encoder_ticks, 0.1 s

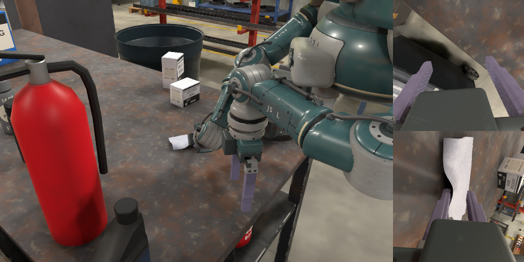R joints 58 -2 -105 45 43 -104 56, 362 -215 906, 7 -82 -57, 5 -57 82, 24. L joints 72 39 -78 110 76 -94 69, 317 134 1011, 0 0 -100, 0 -100 0, 80. Torso joints 667. Camera 467 591 1440, -11 -84 -53, -99 13 1
2713,2029,851,2558,2532,863,2683,24,2862,2495,1155,3297,2918,974,2828,80,667

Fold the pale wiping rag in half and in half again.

2720,2000,872,2554,2540,846,2688,28,2862,2495,1156,3297,2918,974,2828,80,667
